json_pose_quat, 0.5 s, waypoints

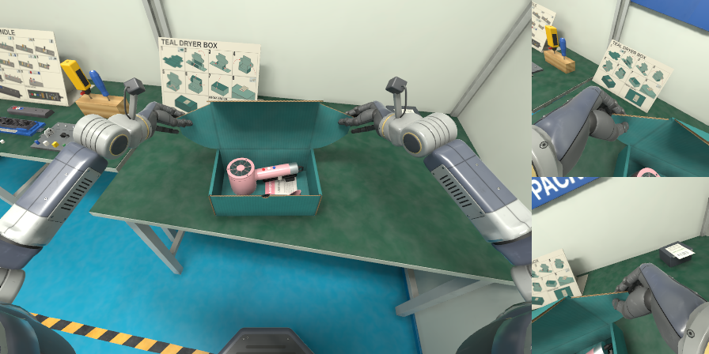R 644 -217 236, 45 69 -57, 84 -55 0, 1, tips 15 36 123, 21 49 125, 4 55 125, -12 62 122, -28 50 109. L 640 219 236, 46 -68 -58, -83 -56 0, 4, tips 15 -35 125, 21 -52 125, 3 -57 125, -12 -64 122, -28 -53 109. Base. Head 0 50. Camera 111 0 633, 64 0 -77, 0 -100 0
{"right": {"position": [0.644, -0.217, 0.236], "rotation": [0.222, -0.780, -0.422, -0.406], "gripper": 0.001, "thumb": [0.015, 0.036, 0.123], "index": [0.021, 0.049, 0.125], "middle": [0.004, 0.055, 0.125], "ring": [-0.012, 0.062, 0.122], "little": [-0.028, 0.050, 0.109]}, "left": {"position": [0.640, 0.219, 0.236], "rotation": [0.215, 0.784, -0.417, 0.406], "gripper": 0.004, "thumb": [0.015, -0.035, 0.125], "index": [0.021, -0.052, 0.125], "middle": [0.003, -0.057, 0.125], "ring": [-0.012, -0.064, 0.122], "little": [-0.028, -0.053, 0.109]}, "base": [0.000, 0.000, 0.000], "head": [0.000, 0.879]}

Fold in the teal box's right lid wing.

{"right": {"position": [0.587, -0.178, 0.228], "rotation": [0.158, -0.836, -0.301, -0.431], "gripper": 0.000, "thumb": [0.017, 0.051, 0.118], "index": [0.020, 0.041, 0.121], "middle": [0.005, 0.049, 0.122], "ring": [-0.012, 0.059, 0.121]}, "left": {"position": [0.584, 0.180, 0.229], "rotation": [0.152, 0.837, -0.299, 0.432], "gripper": 0.000, "thumb": [0.017, -0.052, 0.120], "index": [0.021, -0.045, 0.121], "middle": [0.005, -0.050, 0.122], "ring": [-0.012, -0.061, 0.121]}, "head": [-0.003, 0.879]}
